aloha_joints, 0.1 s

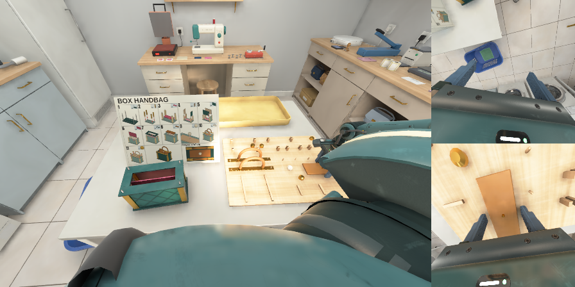R joints 76 101 -118 84 -81 50 -83, 216 -636 28, 0 0 -100, 88 -47 0, 72. L joints 131 55 -113 79 -69 105 -120, 475 377 426, 0 0 -100, -61 79 0, 110. Torso joints 472. Base. Head -29 46. Camera 100 -39 581, 61 -34 -72, -49 -87 0
[2.288, 0.953, -1.979, 1.384, -1.211, 1.830, -2.086, 1.00, 1.332, 1.762, -2.052, 1.467, -1.419, 0.868, -1.442, 0.65, 0.472, 0.000, 0.000, 0.000, -0.510, 0.801]

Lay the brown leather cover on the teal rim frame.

[2.288, 0.953, -1.979, 1.384, -1.211, 1.830, -2.086, 1.00, 1.332, 1.762, -2.052, 1.467, -1.419, 0.868, -1.442, 0.46, 0.472, 0.000, 0.000, 0.000, -0.508, 0.801]
